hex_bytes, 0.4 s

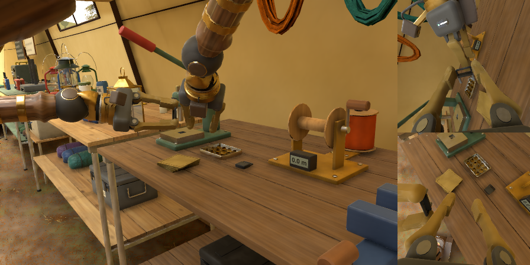R -1 156 705, -4 72 69, 97 19 -15, 36. L -69 130 694, 96 18 19, -2 76 -65, 32. Camera 303, -1 25 97, 100 6 0

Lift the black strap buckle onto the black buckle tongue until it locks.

8A29719CC5137A2A038EFA346B46B598B92C840FFF
